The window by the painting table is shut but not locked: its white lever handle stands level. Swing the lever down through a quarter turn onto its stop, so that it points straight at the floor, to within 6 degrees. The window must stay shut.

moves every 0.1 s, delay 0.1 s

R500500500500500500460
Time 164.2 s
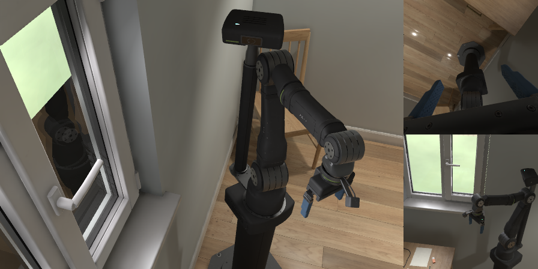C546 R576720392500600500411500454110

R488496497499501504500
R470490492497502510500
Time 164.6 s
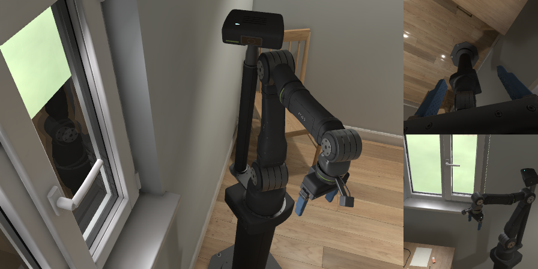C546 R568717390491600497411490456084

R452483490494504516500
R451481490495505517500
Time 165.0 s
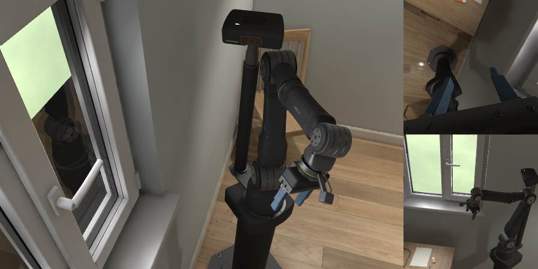C546 R547710386467594491413466464070

R447478492494505519500
R447477492494505519500
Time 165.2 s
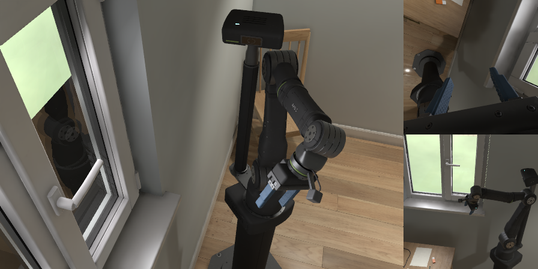C546 R536705384455589488417454469070

R448476493495505519500
R447475493495505519500
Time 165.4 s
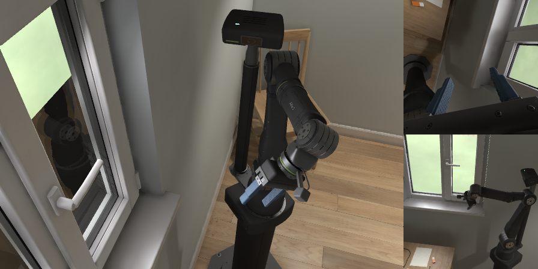C546 R521699382440579487425439475070

R448474494495505519500
R449474495495505519500
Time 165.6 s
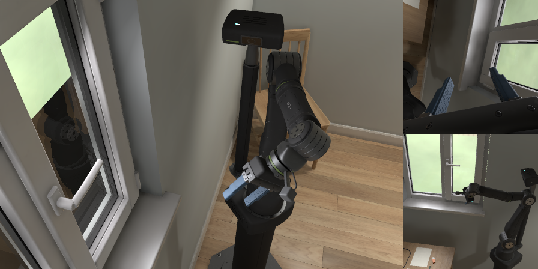C546 R513695381432572486431431479070

R449473494495504519500
R449473495495504519500
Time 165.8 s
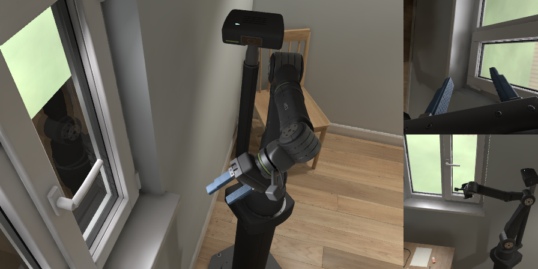C546 R501689380422562487440421484070

R451473496495504519500
R451473496496504519500
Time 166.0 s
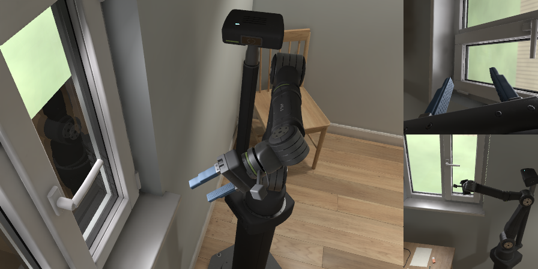C546 R490684379415550487451414488070

R451473496496504519500
R454474497496503518500
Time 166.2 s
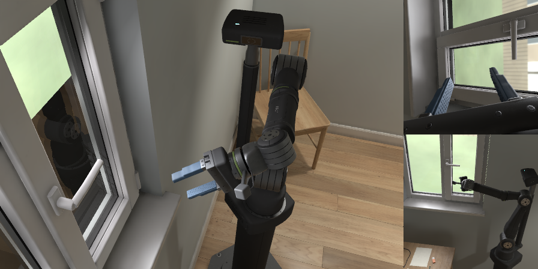C546 R477676378407535489466406493070

R455473498496502517500
R456474498497502517500
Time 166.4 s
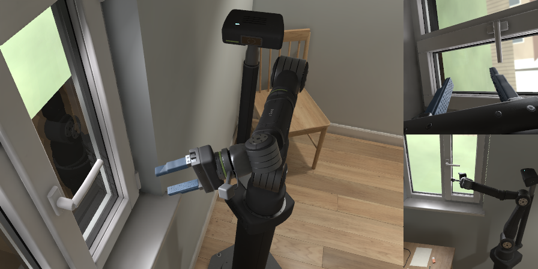C546 R470672378404525490475403495070

R457475498497502517500
R460477499497501515500
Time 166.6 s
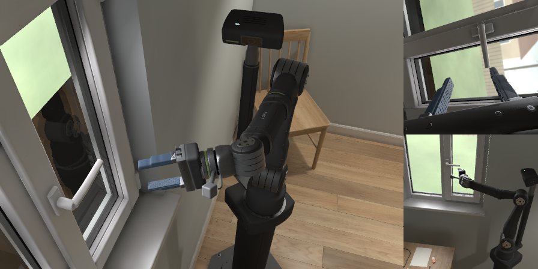C546 R458665378401510492490401498070

R471483500498501511500
R487492500
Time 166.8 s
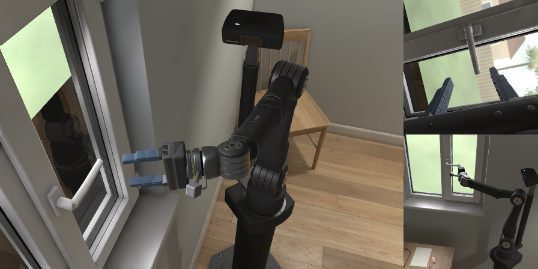C546 R450661378400502493498400500070

R498498499
hold
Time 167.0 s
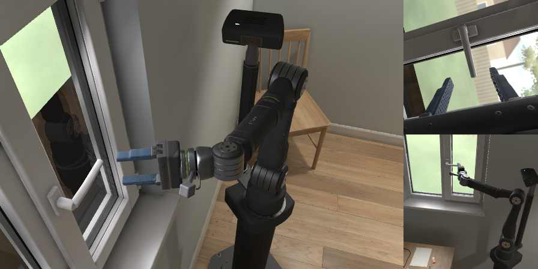C546 R450661378400501493499400500070

R500500499500500501475
R492500500
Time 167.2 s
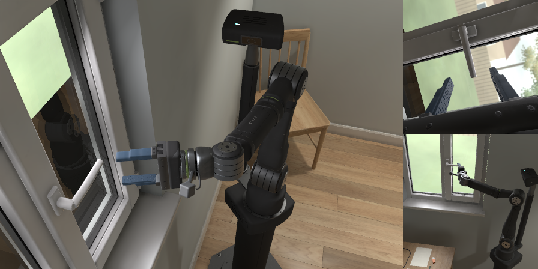C546 R450660378400500493500400500070

R479501499
R469501499
